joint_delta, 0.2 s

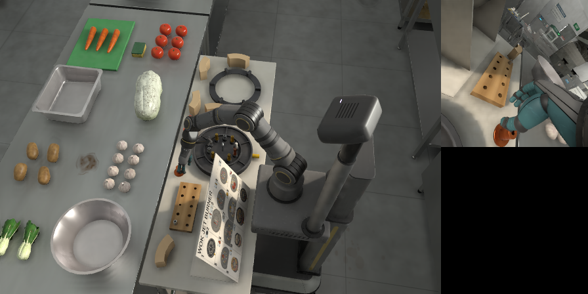R joints 25 40 5 95 42 55 -119, 491 -55 92, 0 -1 -100, 34 94 -1, 32, tips 13 17 105, 18 62 106, 4 62 105. Torso joints 575. Base. Camera 181 781 1560, 10 -55 -83, -99 -16 -1

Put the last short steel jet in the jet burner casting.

R415537533444481484551501t500500500i500499500m500500500 B500500500
